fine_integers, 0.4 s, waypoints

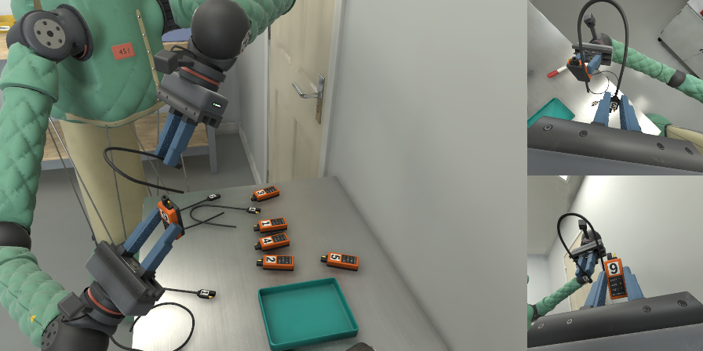R 814 -536 253, 23 72 65, 97 -16 -17, 29. L 751 -456 311, -17 -52 -84, -97 22 6, 17. Camera 1176 -825 629, -46 70 -55, 83 55 0
81396,-53575,25340,-8340,-4737,-15470,2872,75107,-45597,31101,16591,-20370,4225,1672

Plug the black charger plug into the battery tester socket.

79236,-52609,25634,-8326,-4733,-15467,35,77113,-48964,34326,15405,-17596,6010,0
